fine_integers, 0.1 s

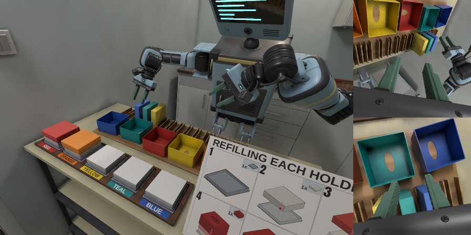R 435 -451 984, 35 -22 -91, 0 -97 24, 43. L 529 -29 1126, -22 -70 -68, 0 -70 72, 38. Base. Camera 1068 85 1339, -79 -38 -49, -46 88 5
43519,-45127,98410,28600,633,5204,4304,52852,-2947,112582,23299,-1067,-2581,3780,0,0,0

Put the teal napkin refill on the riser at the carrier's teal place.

37989,-44387,98136,29703,373,5257,4304,52843,-2940,112587,23307,-1066,-2573,3780,8,-7,0
